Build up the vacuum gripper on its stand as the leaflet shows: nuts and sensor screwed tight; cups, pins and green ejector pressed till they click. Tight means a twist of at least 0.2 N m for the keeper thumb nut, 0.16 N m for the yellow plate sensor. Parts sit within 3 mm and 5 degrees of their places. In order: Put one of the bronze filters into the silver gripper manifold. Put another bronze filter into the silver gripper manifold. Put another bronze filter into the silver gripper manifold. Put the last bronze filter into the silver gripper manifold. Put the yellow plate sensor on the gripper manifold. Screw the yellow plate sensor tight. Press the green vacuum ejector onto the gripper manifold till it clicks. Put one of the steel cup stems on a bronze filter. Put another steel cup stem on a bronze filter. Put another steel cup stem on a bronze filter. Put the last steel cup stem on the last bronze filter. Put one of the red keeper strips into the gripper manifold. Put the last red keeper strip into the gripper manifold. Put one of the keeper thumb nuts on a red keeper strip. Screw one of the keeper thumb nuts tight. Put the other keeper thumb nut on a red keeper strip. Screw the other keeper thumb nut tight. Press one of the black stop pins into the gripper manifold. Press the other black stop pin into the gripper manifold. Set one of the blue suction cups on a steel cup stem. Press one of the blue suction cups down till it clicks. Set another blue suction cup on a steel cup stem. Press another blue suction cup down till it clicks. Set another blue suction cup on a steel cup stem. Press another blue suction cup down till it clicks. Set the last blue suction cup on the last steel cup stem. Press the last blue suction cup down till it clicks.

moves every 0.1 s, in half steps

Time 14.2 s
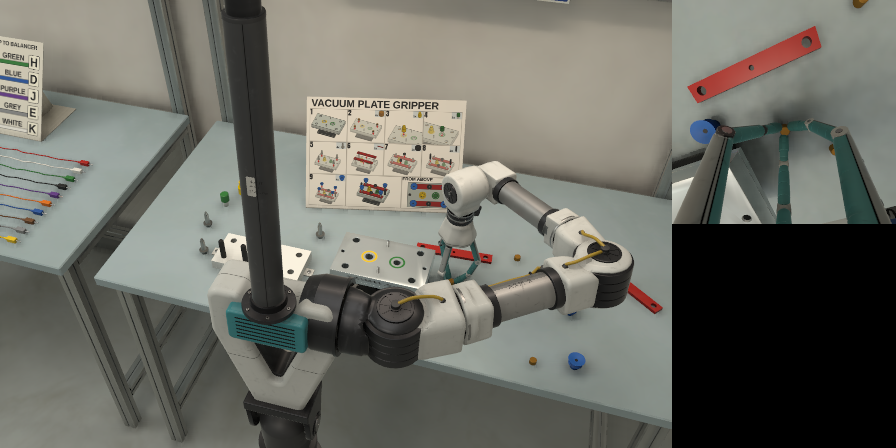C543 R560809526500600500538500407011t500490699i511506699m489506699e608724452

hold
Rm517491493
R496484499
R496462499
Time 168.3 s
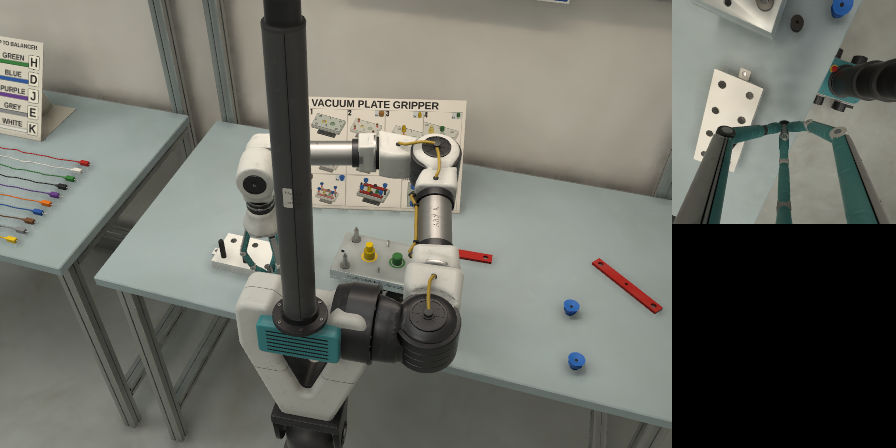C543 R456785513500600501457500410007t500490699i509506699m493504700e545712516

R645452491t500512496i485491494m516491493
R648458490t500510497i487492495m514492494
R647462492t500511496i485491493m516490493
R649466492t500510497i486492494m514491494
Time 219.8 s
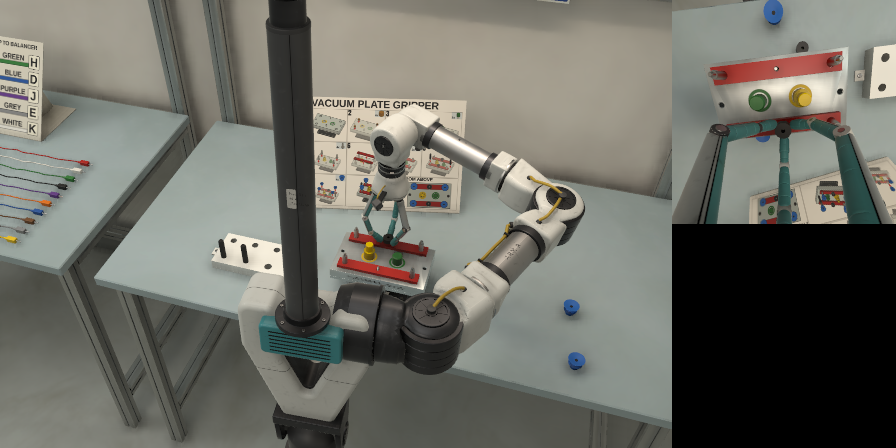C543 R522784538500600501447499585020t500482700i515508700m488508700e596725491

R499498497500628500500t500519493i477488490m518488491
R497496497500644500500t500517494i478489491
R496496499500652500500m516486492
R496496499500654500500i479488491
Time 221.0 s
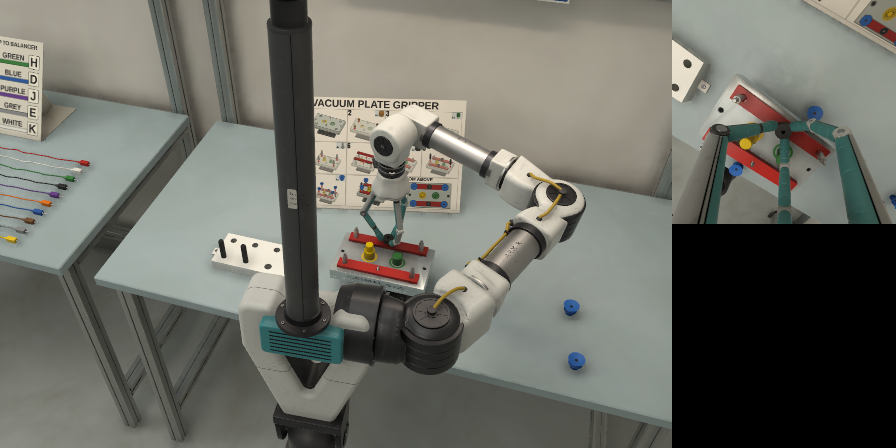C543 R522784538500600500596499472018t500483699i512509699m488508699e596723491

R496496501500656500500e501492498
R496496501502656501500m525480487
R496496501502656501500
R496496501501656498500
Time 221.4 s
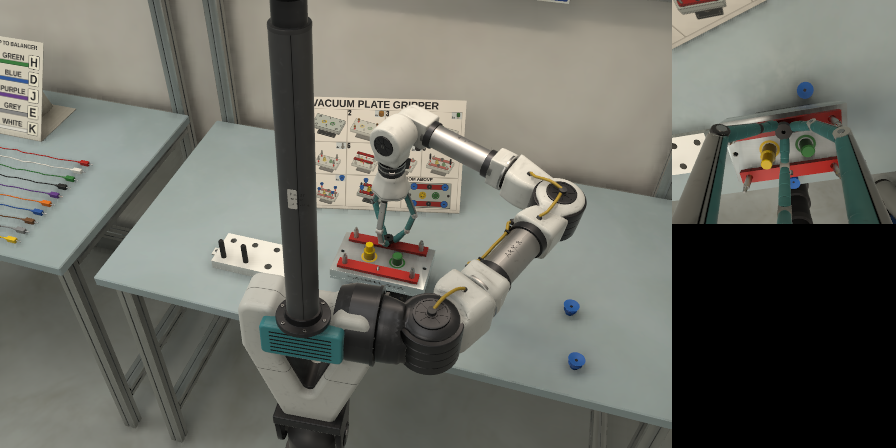C543 R522784537500600499545500411018t500484699i512509699m488509699e596722491

R496496501500658500500
R496496501500658500500
R497496501500656500500e504490495
R497496501501656498500
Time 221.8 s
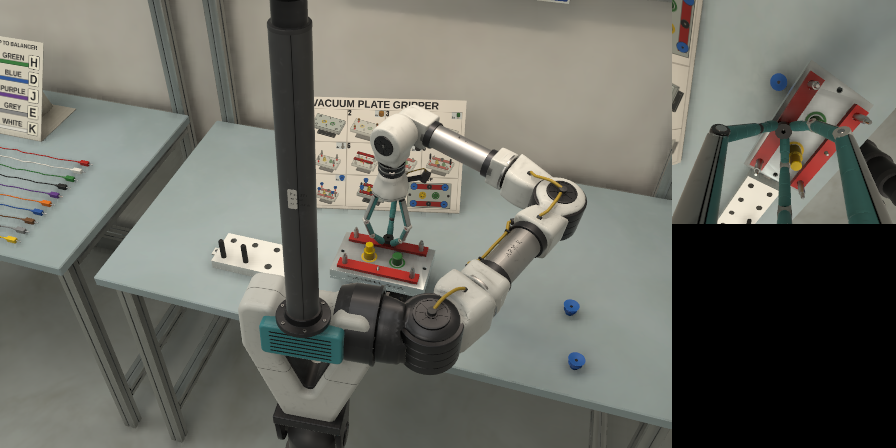C543 R522784537499600499464499407018t500484699i512509699m488509699e596721491

R497496501501656498500
R497496501501656498500
R497496501500656500500i473482487m524479487
R497496501500656500500
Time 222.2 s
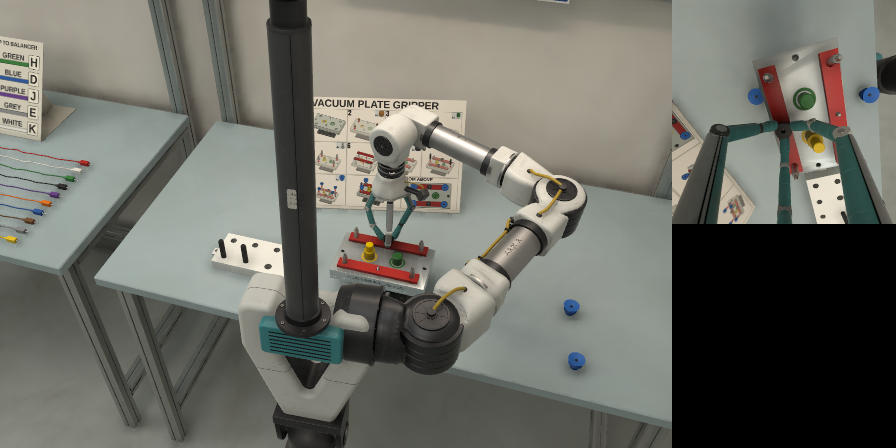C543 R522784538499600499407499463018t500483699i513508699m488508699e596719491

R500496500500654500500
R500496500501642498500e504490495
R500496500501622498500
R498496499501584498500
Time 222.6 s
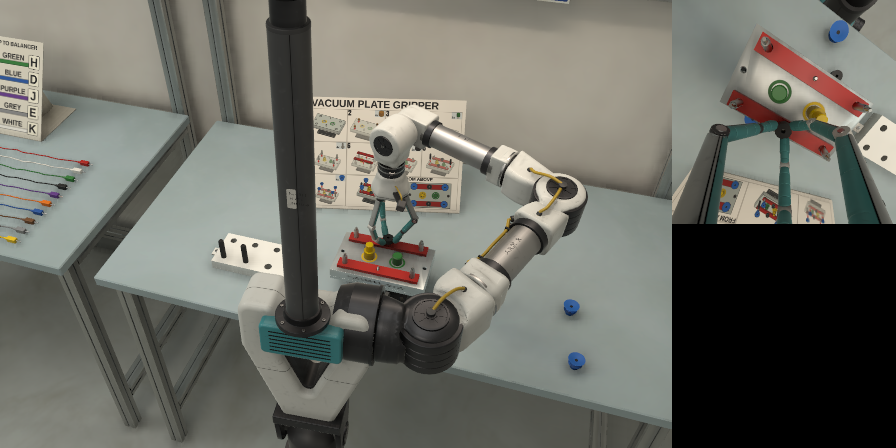C543 R522784538500600500406500535018t500483699i513508699m488508699e597718491

hold
R498496499502520501500m523479487
Rt500519494i477485490m519481490
Rt500515495i481488492m515483492
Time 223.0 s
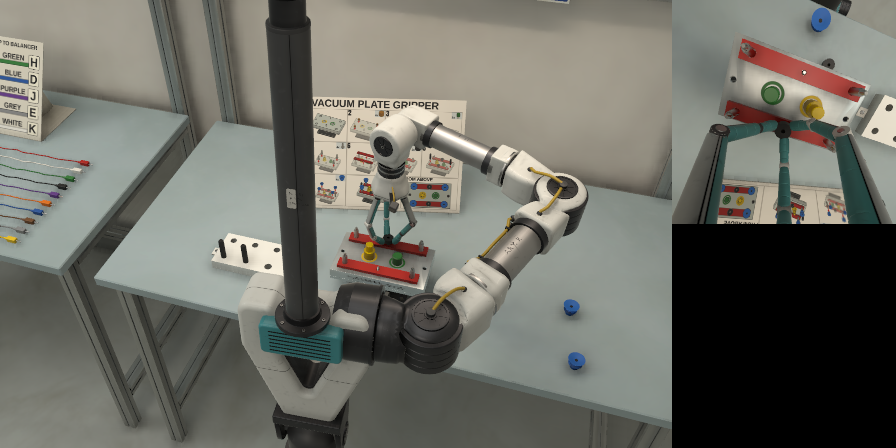C543 R522784538499600500412499548018t500483699i513508699m488507699e597718490

Rt500517495i479487491m516483492
Rt500514495i483489493m513487493
R501496498500502500500t500505499i494496498m505496498
R501496498500498500500t500499500i501500500m500501500
R501496498500472500500i501501500m499501500
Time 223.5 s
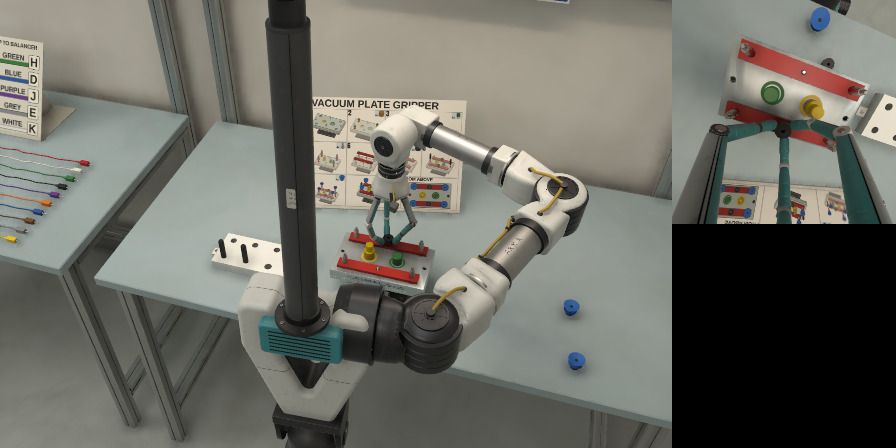C543 R522784538499600500412499548021t500482699i514509700m487509699e597718490

R499496497500436500500t500498500i501501500m498500500
R498498499500396500500t500498500i501500500m498500500
R498498499501370498500t500495500i505502500m494503500
R496498499501354498500i507502499
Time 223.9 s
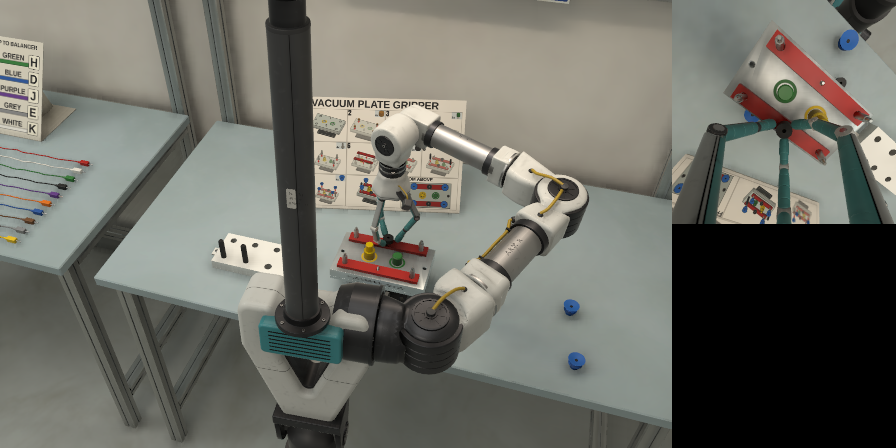C543 R522784538499600500401499516026t500479700i516510700m485509699e597719490

R496498499500348500500i504502499e500502500
R497498497500346500500m498501500
R499498497500344500500
R497498497500344500500
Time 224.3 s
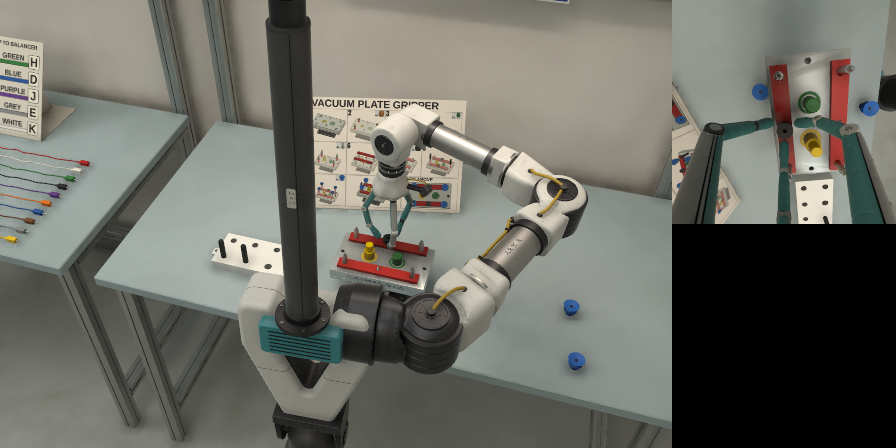C543 R522784538499600500426499432036t500476699i521512699m479512699e597719490

R496498499501344498500
R496498499501344498500
R496498499500344500500
R496498499500344500500
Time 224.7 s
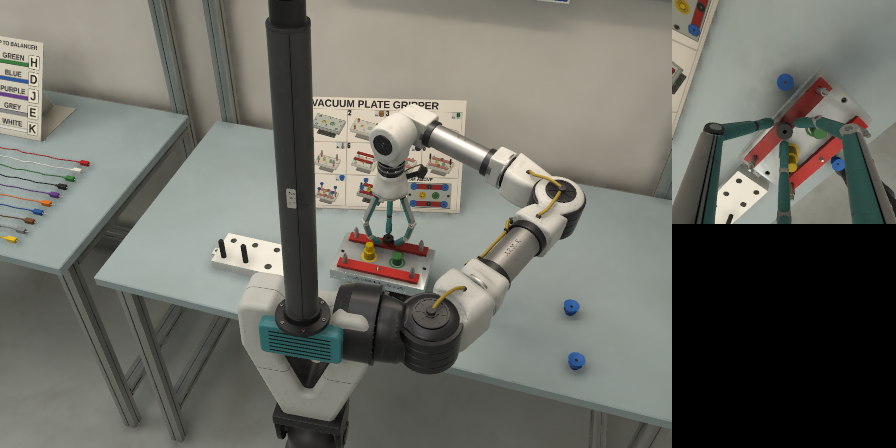C543 R522784538500600499500499400036t500476699i521512699m479512699e596721491

R499498497500344500500
R499498497500344500500e506504495
R497498497500344500500
R496498499500344500500
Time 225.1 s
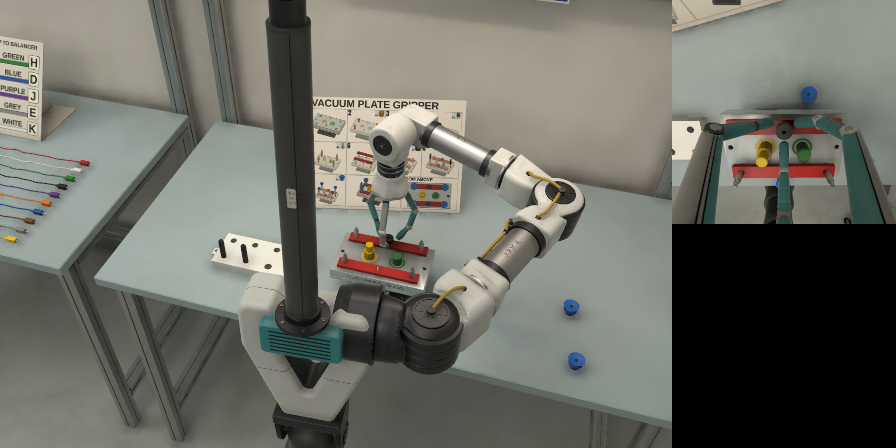C543 R522784538500600499574499433036t500476699i521512699m479512699e596722491

R496498499500344500500
R496498499500344500500
R499496497500344500500
R499496497500344500500
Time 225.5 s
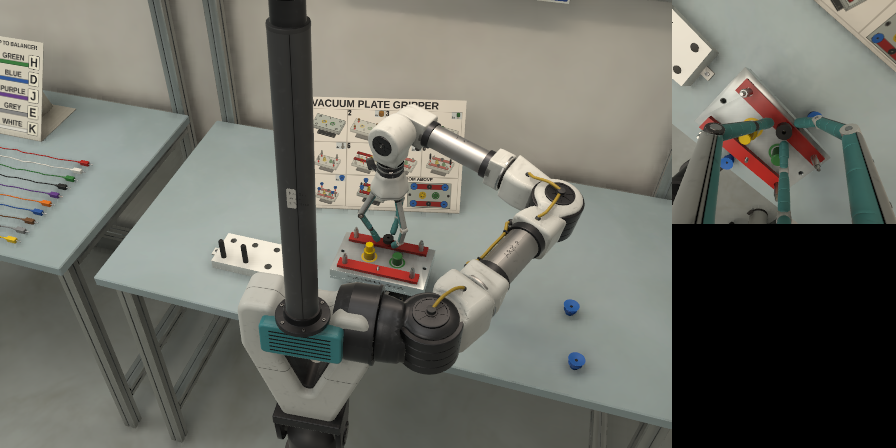C543 R522784538501600500600499509036t500476699i521512699m479512699e596723492

R499498497500344500500e509502492
R498498499500344500500
R498498499500344500500
R496498499500344500500
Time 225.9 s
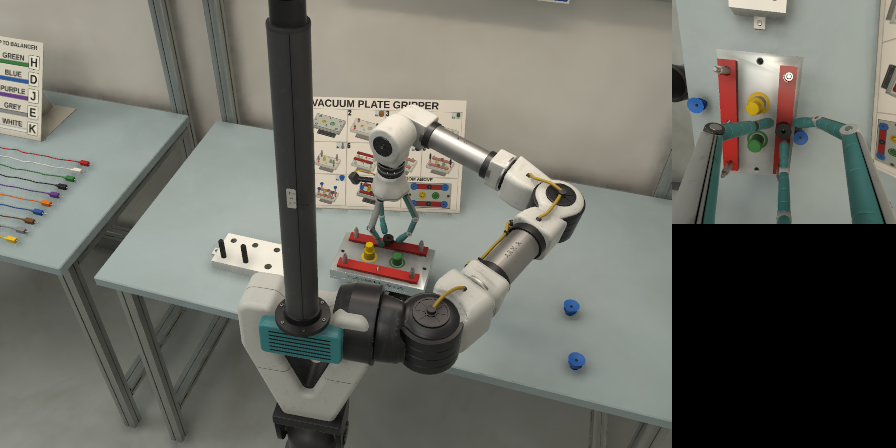C543 R522784538500600500568499573036t500476699i521512699m479512699e596723491

R498498499500344500500
R498498499500344500500
R498498499500346500500t500503500i498499500m502499500
R497498497500358500500t500508500i494496500m507496500
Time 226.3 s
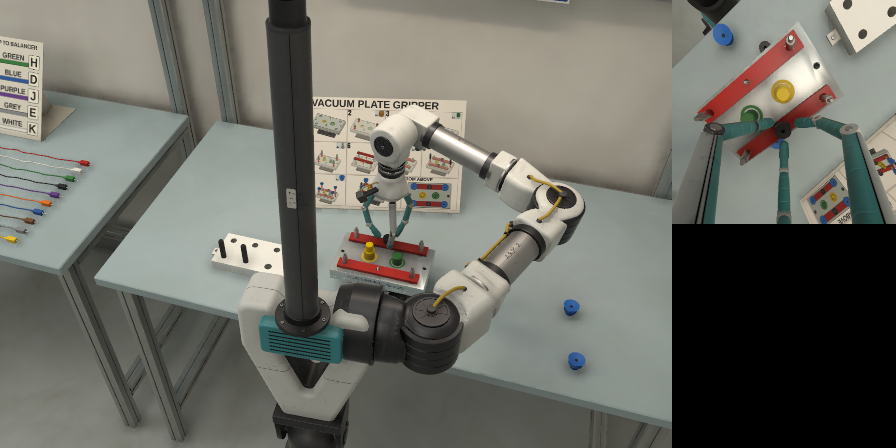C543 R522784538500600501482499598035t500476699i521512699m479512699e596724491

R497498497500376500500t500501500i499499500m502499500
R497498497500416500500t500507498i492495498m509495497
R498498499500460500500t500513496i485491495m515491494
R498498499500514500500t500520494i477487491m523487491e503494497
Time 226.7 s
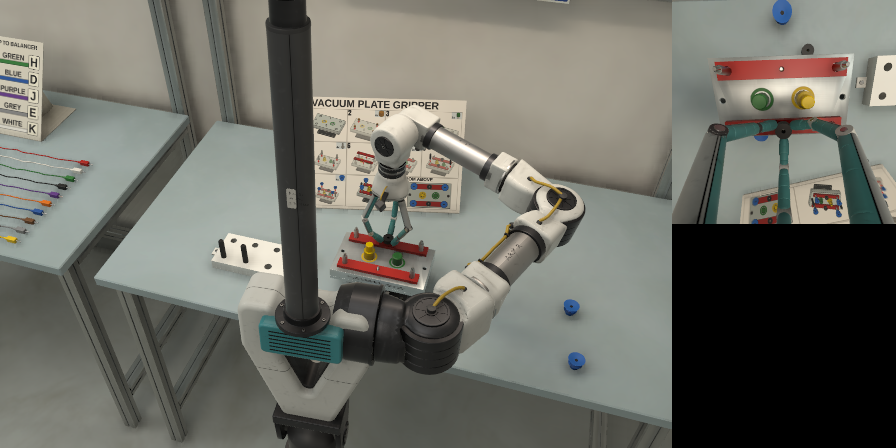C543 R522784538499600500434499576021t500482699i514508698m486508698e597725491

R498498499500558500500
R496496499501600498500t500513496i484491494m517491494
R496498499501628498500
R496498499500644500500
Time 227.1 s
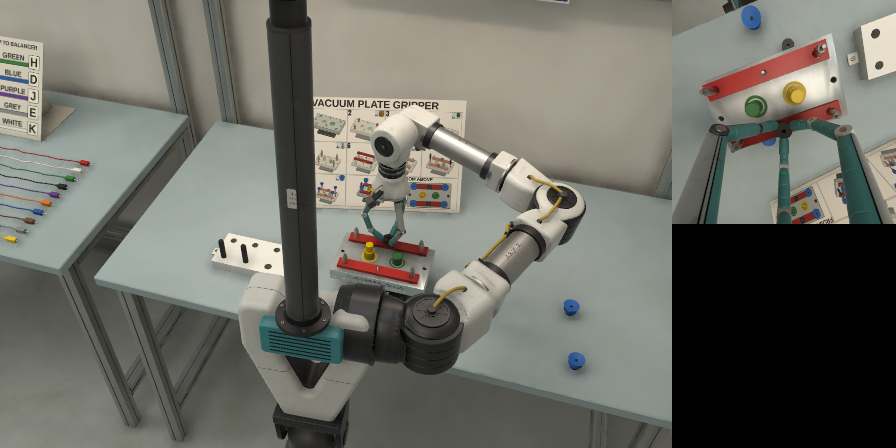C543 R522784538500600500470499595019t500483699i514508698m487508698e596724491

R496498499500652500500
R496498499500654500500t500516494i481490492m519489492e503494497
R496498499500656500500t500518494i478488491m522487491
R496496501500656500500t500520493i476487490m525486489
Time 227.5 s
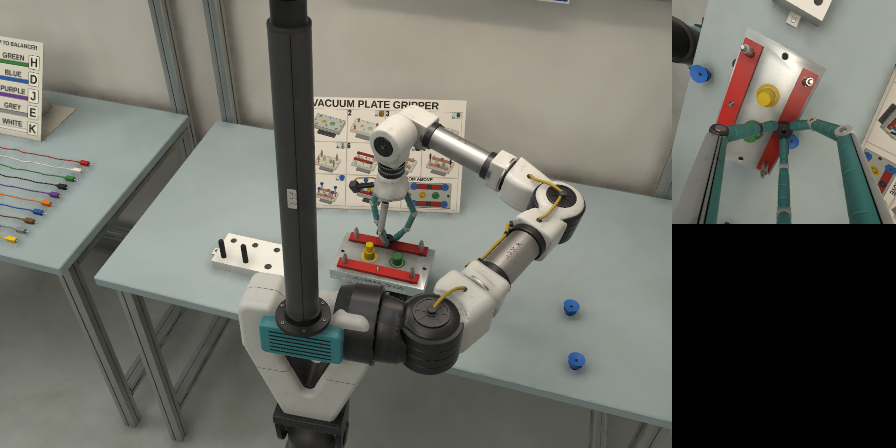C543 R522784538500600500548500588019t500484698i514508698m486508698e596723491

R496498501500656500500
R496498501500656500500t500519493
R496498501501656498500i476486490
R496496501501656498500
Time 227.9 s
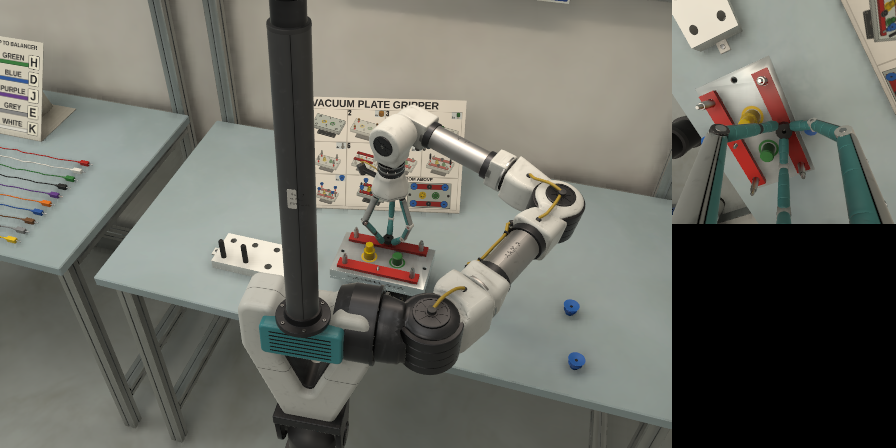C543 R522784538500600500594500534019t500484698i513508698m486508698e596723491

R497496501501656498500e503492497
R497496501502656501500
R497498501502656501500
R498498499502656501500
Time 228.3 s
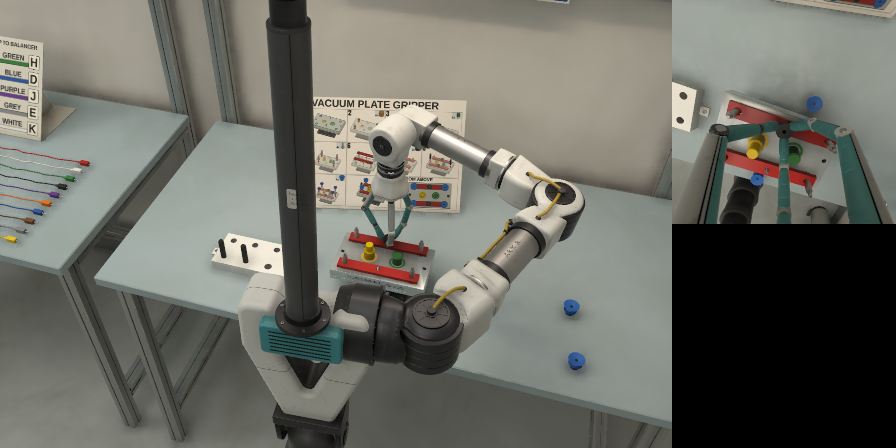C543 R522784538500600500583500444019t500484698i513509698m486508698e596722491

R498496499500656500500
R498496499500656500500e506492494
R498496499500656500500t500518494i476485489
R498498499501656498500
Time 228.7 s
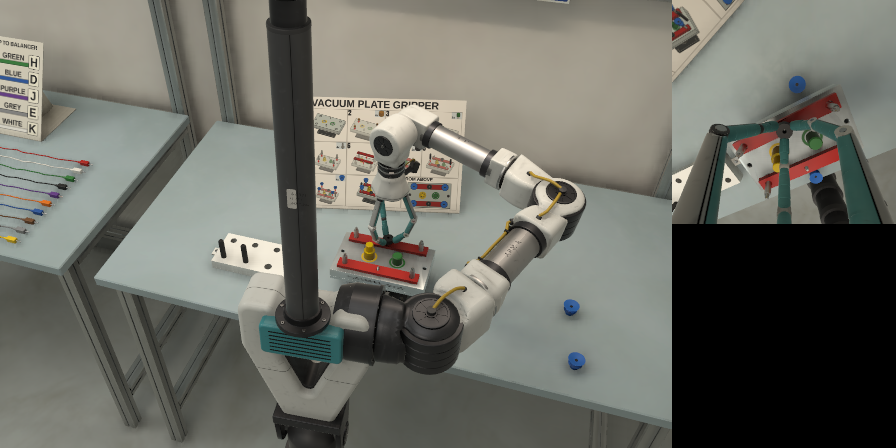C543 R522784538500600499525499403019t500485698i514509698m487508698e596721491

R498498499501656498500
R498498499500658500500
R498496499500658500500
R498496499500656500500e506492494
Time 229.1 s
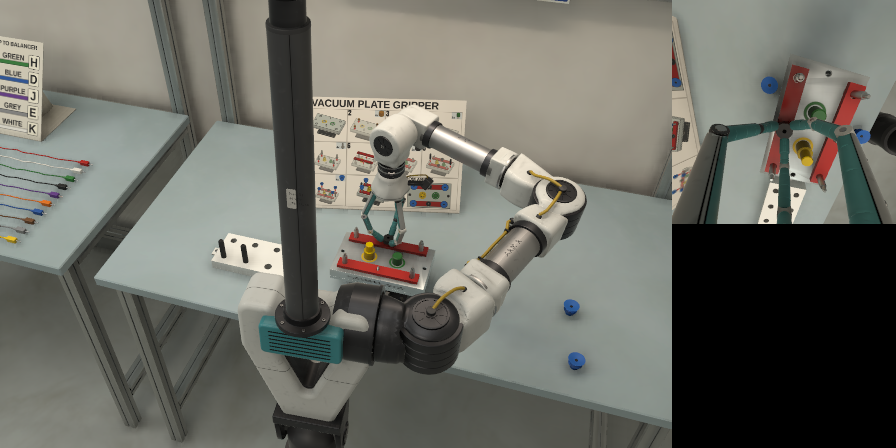C543 R522784538500600500437499422019t500484698i514508698m487508698e597721491

R498496499500656500500
R498498499500656500500i474486488m524486489
R499498497500654500500
R499498497500640500500
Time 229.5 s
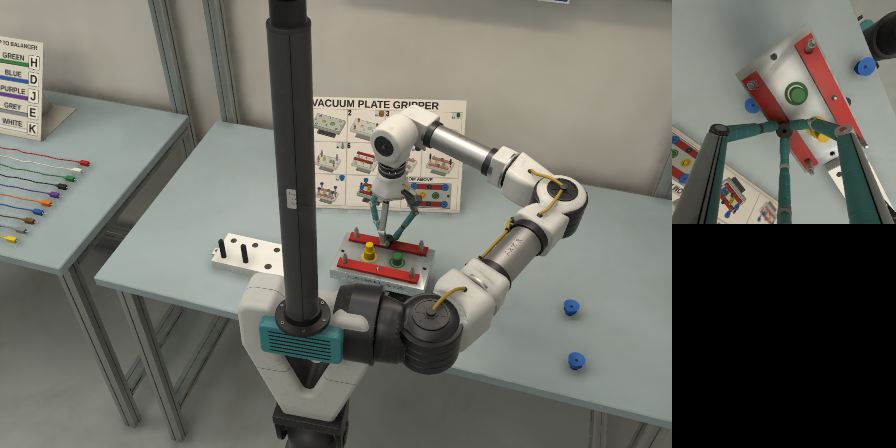C543 R522784538499600500401499484019t500484698i515508698m488508698e597719490

R497496497500620500500
R496496499500584500500t500515495i477489491m520489492
Rt500511497i482491493m516491494
hold
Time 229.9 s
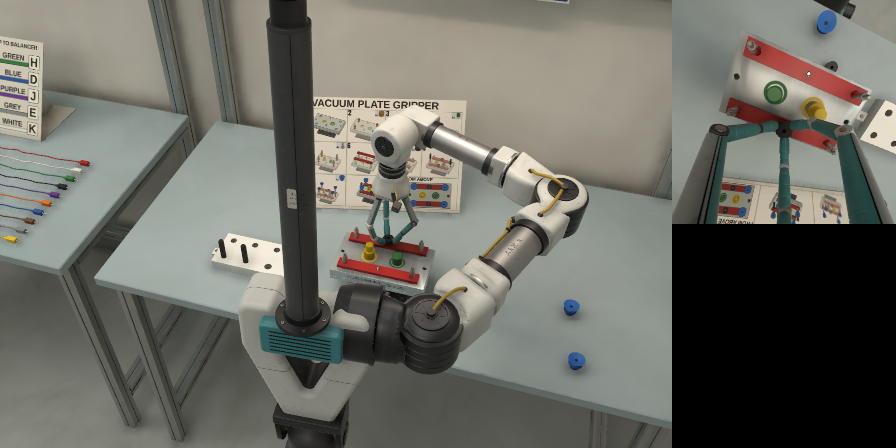C543 R522784538499600500411499545019t500484698i514508698m487508698e597719490

Rt500512496i482492493
hold
hold
R496498499500502500500t500510497i486494495m512493495
R496498499500498500500t500503499i495498499m504498499
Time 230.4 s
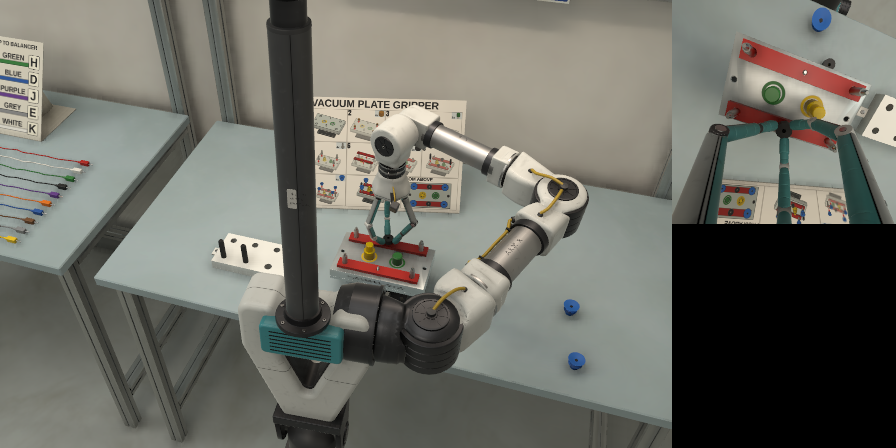C543 R522784538499600500412499548020t500483699i515508698m487508698e597719490

R496498499500472500500t500499500i501500500m499500500e501496498
R496498499500436500500t500499500i501501500m499501500
R499498497500398500500t500499500i502501500m499501500
R499498497500370500500t500498500i502501500m499502500
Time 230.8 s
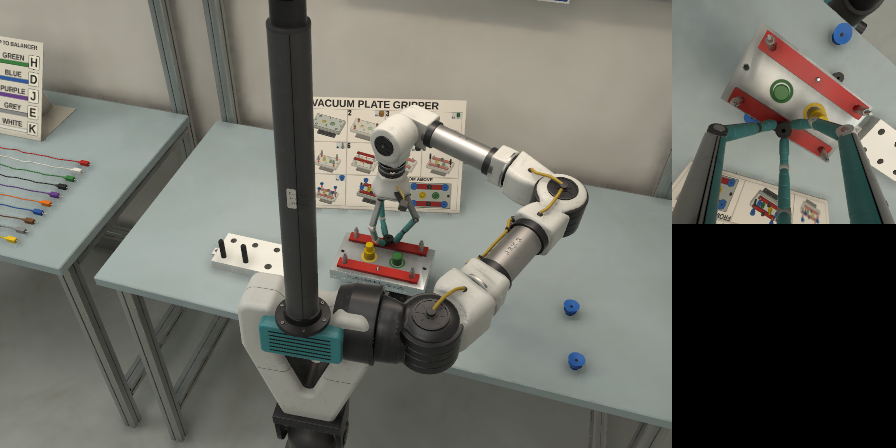C543 R522784538499600500403499524024t500481699i516509699m485509699e597718490

R499498497501354498500t500496500i503502500m497502500
R498498499501348498500t500498500i502501500
R496498499500346500500t500498500i502501500m497502500
R496498499500344500500i502501500m497501500e503506499
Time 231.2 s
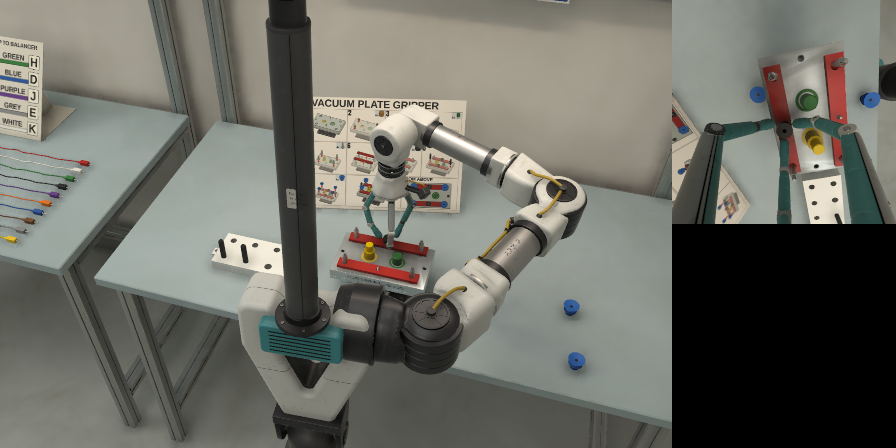C543 R522784538499600499420499440031t500477699i519511699m482511699e597720491

R499498497500344500500t500498501m497501501
R499498497500344500500i501501501
R497498497500344500500
R496498499500344500500
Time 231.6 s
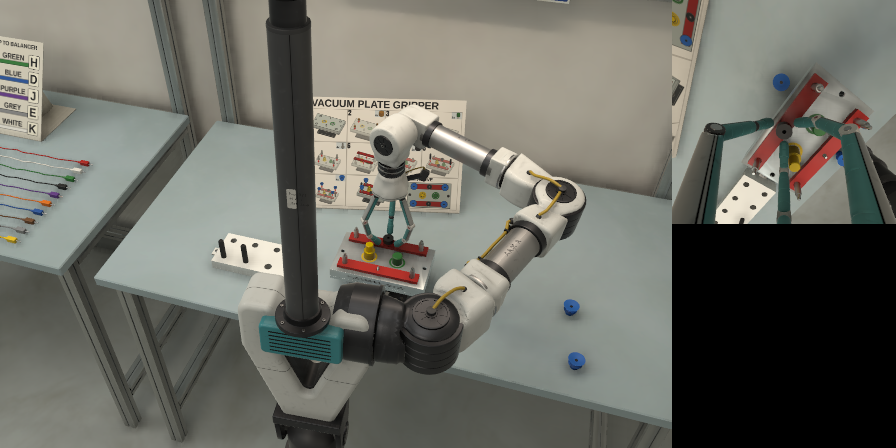C543 R522784538500600499490499400036t500476700i521512700m479512700e596721491

R496498499502344501500
R496498499502344501500
R499498497500344500500e506504495
R499498497500344500500
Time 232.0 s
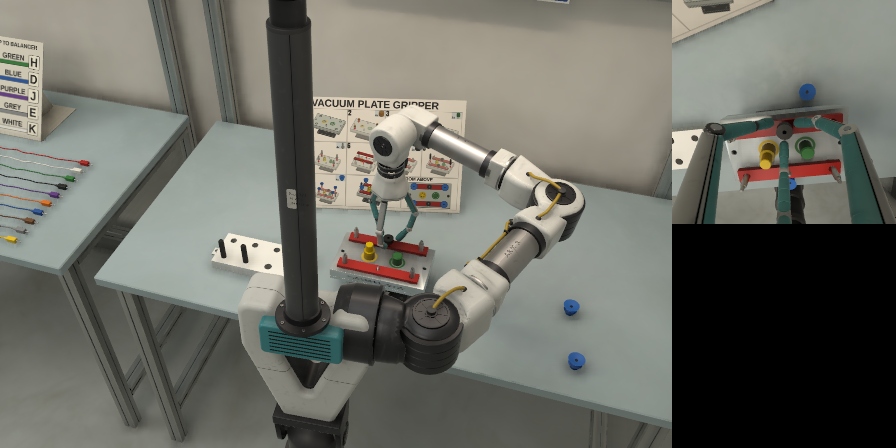C543 R522784538500600500559500419035t500476700i521512700m479512700e596722491

R498496499500344500500
R496498499500344500500
R496498499500344500500
R497498497500344500500
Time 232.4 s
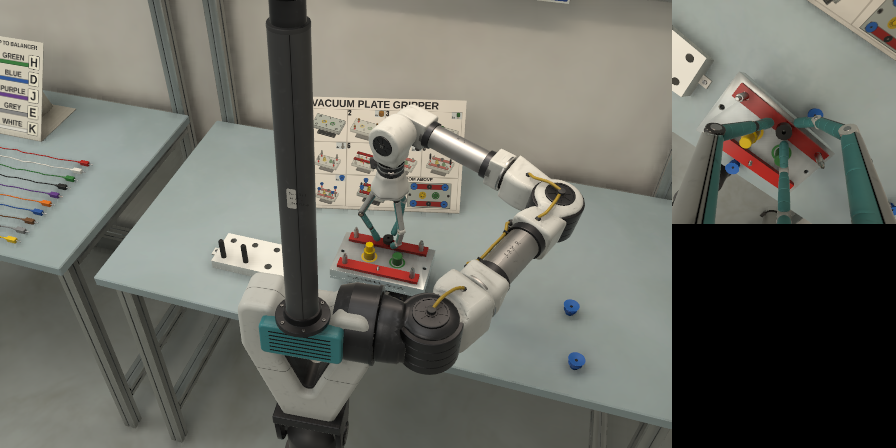C543 R522784538500600500600500499035t500476700i521512700m479512700e596723491

R497498497500344500500e503502497
R499498497500344500500
R498498499500344500500
R498498499500344500500
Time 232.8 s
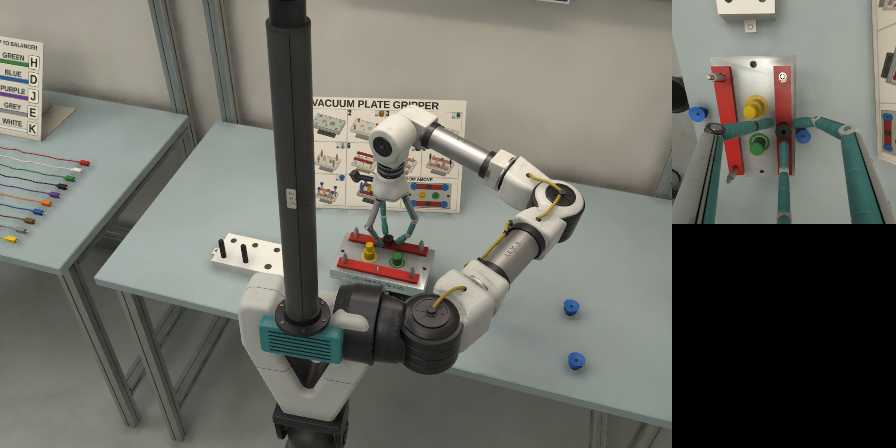C543 R522784538500600500568500573035t500476700i521512700m479512700e596723491

R498498499500344500500
R498498499500344500500
R499498497500344500500
R499498497500346500500t500504500i497498500m503498500e503502497
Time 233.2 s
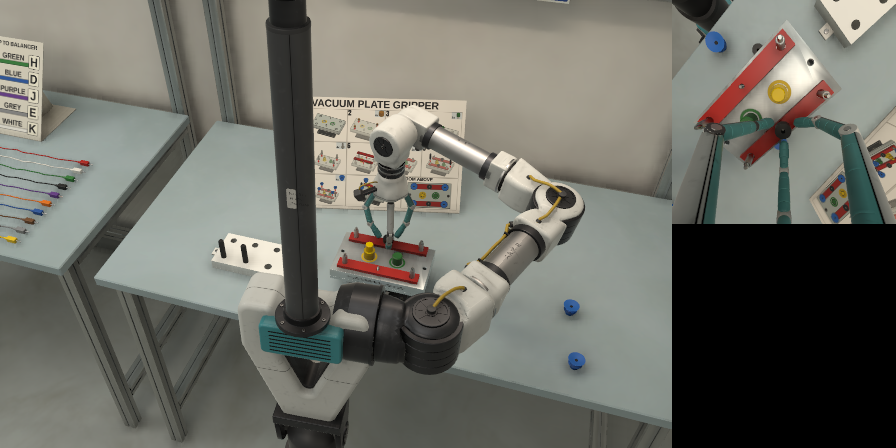C543 R522784538500600501492499600035t500476700i521512700m479512700e596724491

R497498497500358500500t500506500i495497500m508496500
R496496499500376500500t500506500i495497500m505497500
R496496499500416500500t500506500i495497500m505497500
R498498499500460500500t500506500i495497500m505497500
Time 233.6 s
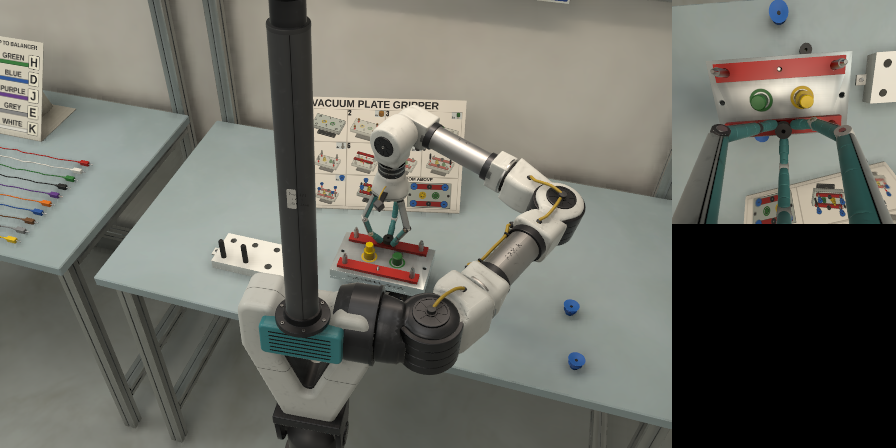C543 R522784538499600500438499579023t500482700i516509700m485509700e597725491

R498498499500514500500t500501500i499500500m501499500
R498498499500558500500t500510497i490493496m511494496
R498498499500600500500t500518493i479487491m521488491
R498498499500628500500t500521492i475486489m523485489
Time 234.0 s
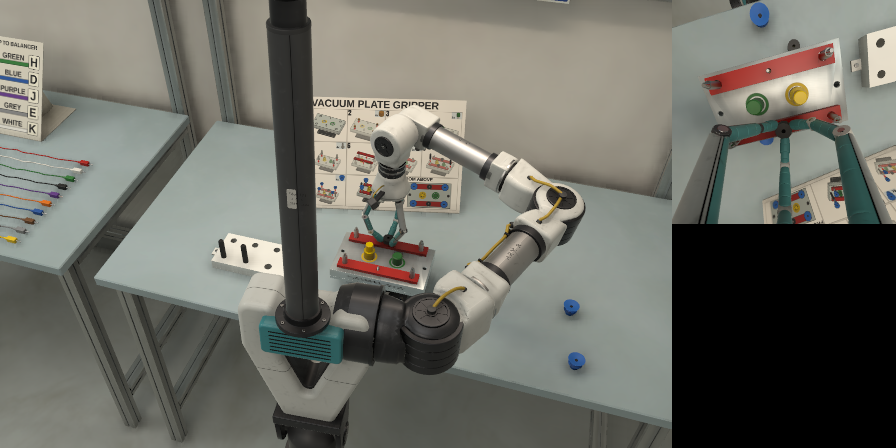C543 R522784538499600500461500592019t500484700i514508700m488509699e597725491

R496498499500644500500t500517494i480489492m517487492e503494497
R496498499500652500500
R496498499501654498500m516486492
R496498499500656500500t500518493i479489491m518485491
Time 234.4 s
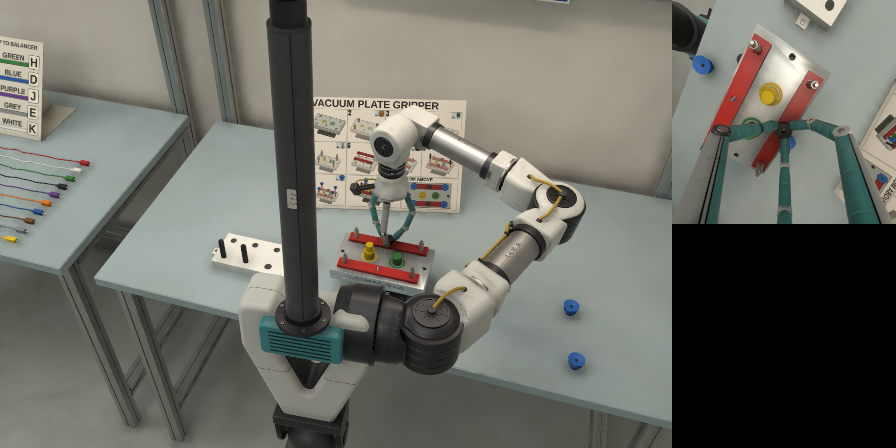C543 R522784538500600500539500592019t500484700i514508699m487509699e597724491

R496498499500656500500t500516494i481489492m517486492
R496498499500656500500t500518493i479487490m520484490
R496496499500656500500t500516494i482488492m518486491e501494498
R496496499501656498500m518486492
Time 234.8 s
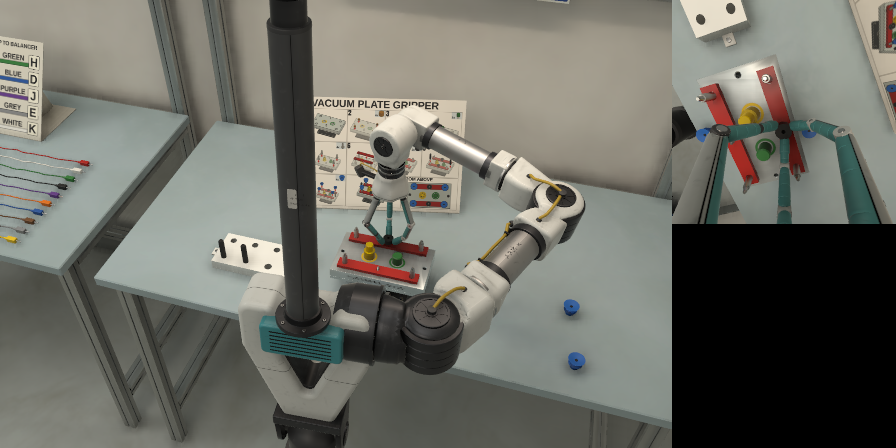C543 R522784538500600500594500534018t500484699i513508699m487509699e596724491

R496496499501656498500t500517494i481488492m519485491
R496496499500656500500t500519493i478486490m522483489
R496496499500656500500t500521493i475484489m524481488
R496496501502656501500t500522492i474484488m526480487e503496497
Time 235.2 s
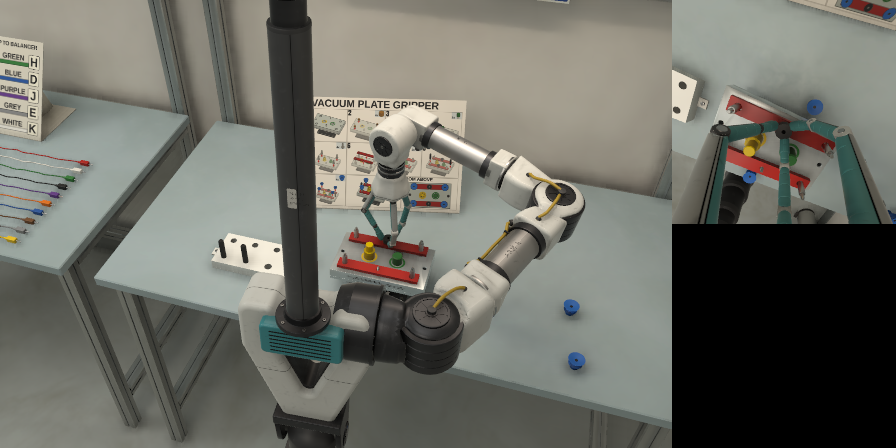C543 R522784538500600499588499453018t500484699i513508699m487509699e596723491

R496496501500656500500
R496496501501656498500i475483488
R496496501500656500500
R496496501501656498500e503494497
